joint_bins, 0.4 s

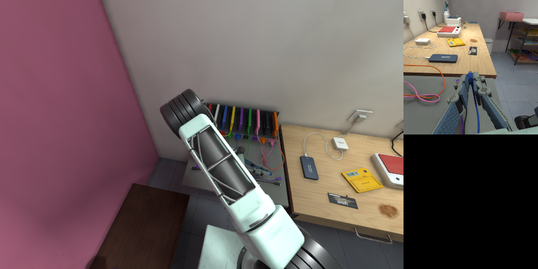R joints -51 69 -22 106 -40 61 142, 408 -37 113, 4 -94 -34, -95 -14 28, 11. Torso joints 413. Base. Camera -5 154 786, 63 16 -76, 24 -97 0

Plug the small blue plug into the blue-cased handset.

109 139 143 102 120 172 97 0 129 128 128 128
